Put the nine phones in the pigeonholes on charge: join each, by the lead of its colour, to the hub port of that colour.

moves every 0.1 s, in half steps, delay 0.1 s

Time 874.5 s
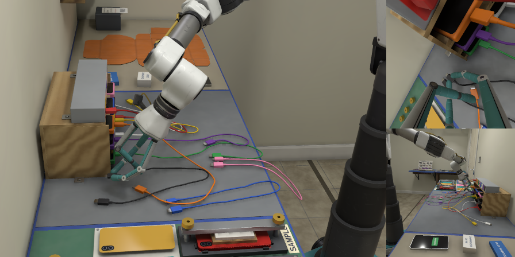C530 R463669488444582490581557514036t500553654i510501697m490501697e523582579

R545390518500520500500
R550388525500522500500
R553390533500522500500
R556400550500522500500
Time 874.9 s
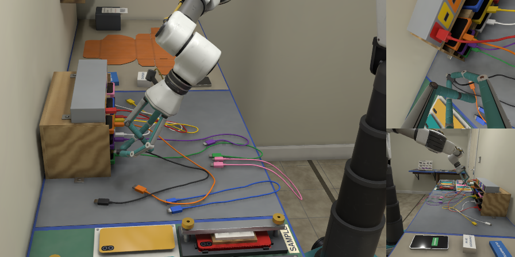C530 R470653492443582496582557505036t500553654i510501697m490501697e521577583

R555410573502522500500
R555430597502520500500e491468574
R551446616502518500500e495470592
R549460626502516500500
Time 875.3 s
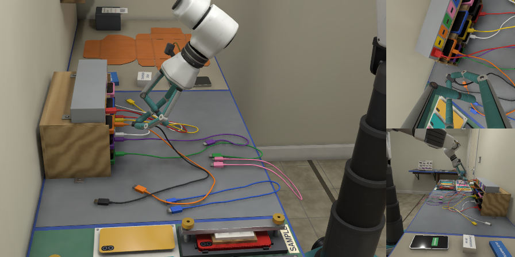C530 R476642502442582501582558498036t500553654i510501697m490501697e520573589

R546470633502514500500
R538484638
R527500642502504500500
R511518644500496500500
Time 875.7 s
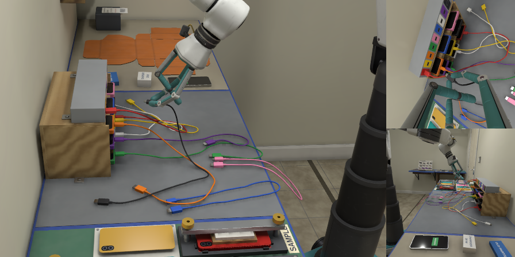C530 R483638525443582505581558493036t500553654i510501697m490501697e521569610

R499534644500490500500
R491546645500484500500
R487550643502482500500
R485552644502482500500
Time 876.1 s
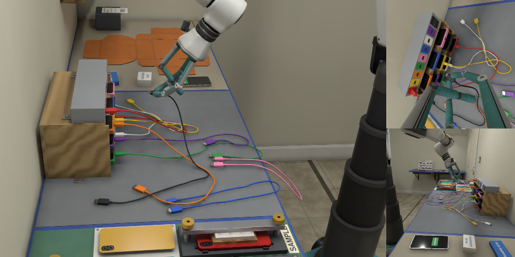C530 R483643544442582502582558496036t500553654i510501697m490501697e527567627

R482552640502480500500
R473554631500476500500
R463558619500470500500
R447558595500468500500
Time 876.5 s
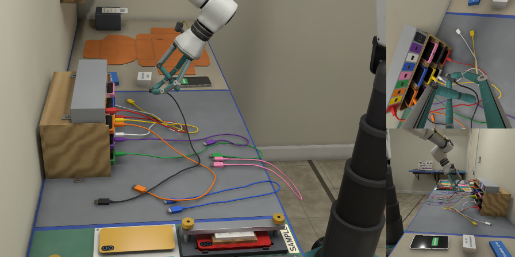C530 R479651564443582496582557506036t500553654i510502697m490501697e538562647

R435556568500468500500
R429548529e503498504
R429538496498492500500
R439528472496504501500
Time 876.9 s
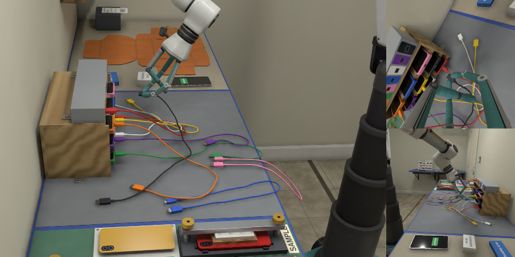C530 R470660574444582488580557518036t500553654i510502697m490501697e545559655

R450518465496512499500
R465510467496514499500
R474504474496516499500
R483502480496512501500
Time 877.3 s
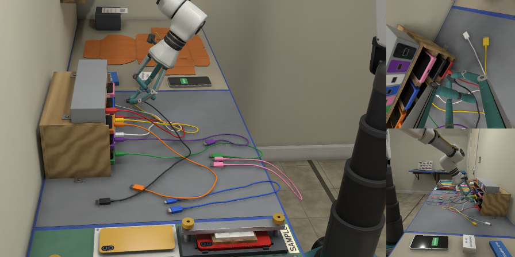C530 R462664570444582489581557512036t500553654i510502697m490501697e540563649

R488502486496510501500
hold
hold
R502498498
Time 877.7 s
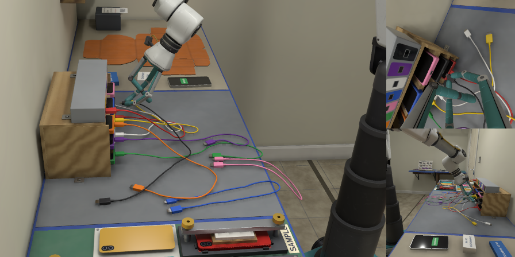C530 R460664568444582490582557507036t500553654i510502697m490501697e538565646

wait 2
R501496496506496499500
R499496494510494499500
R495496493512494498500
R493498495
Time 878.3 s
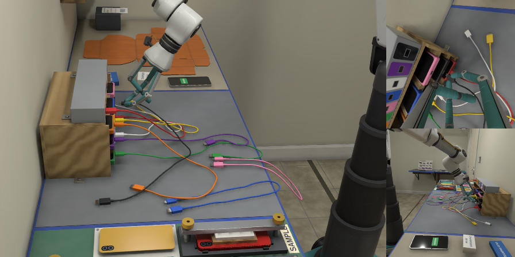C530 R459664567444583492582556510036t500553654i510502697m490501697e537565644

R493498497
R496498499
R496496499
hold
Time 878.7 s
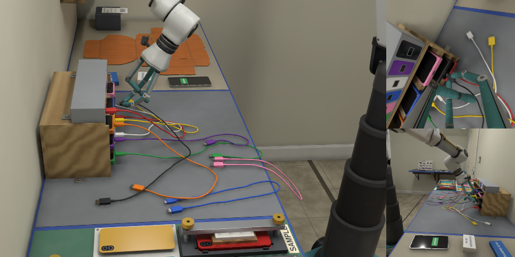C530 R458665567445583493582556512036t500553654i510502697m490501697e536565643

R495496497
R495496497
R493496497
R493496497
